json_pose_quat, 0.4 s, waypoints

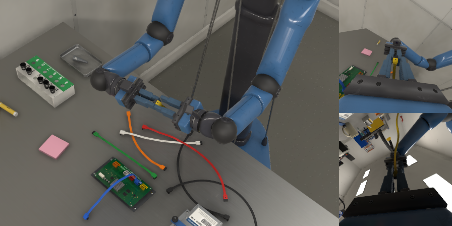R 561 -33 285, 5 98 17, -96 0 28, 14. L 566 -3 302, -4 -99 -17, -96 -1 29, 25. Camera 1510 569 1589, -55 -32 -77, -54 84 4
{"right": {"position": [0.561, -0.033, 0.285], "rotation": [0.475, -0.370, 0.525, 0.602], "gripper": 0.014}, "left": {"position": [0.566, -0.003, 0.302], "rotation": [0.528, 0.605, -0.466, 0.372], "gripper": 0.025}}

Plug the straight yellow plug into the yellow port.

{"right": {"position": [0.562, -0.033, 0.285], "gripper": 0.000}, "left": {"position": [0.566, -0.008, 0.300], "rotation": [0.526, 0.606, -0.468, 0.371], "gripper": 0.003}}
